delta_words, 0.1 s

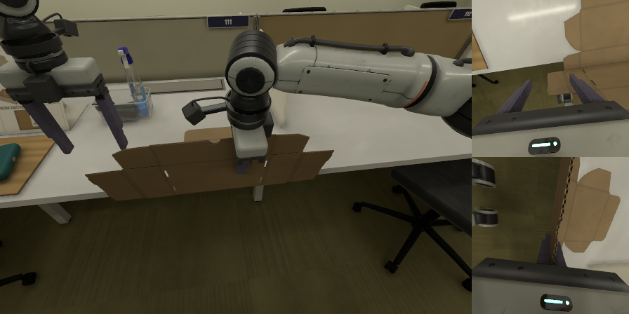R 13 356 331, -3 97 22, -13 -22 97, 3. L -296 292 337, 0 100 0, 99 0 13, 100. Base. Camera 1225, 0 70 71, 100 0 0

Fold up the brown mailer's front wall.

R left 1 down 24 away 13 tipnear 8 tipright 1 close 3 L right 0 B500500500
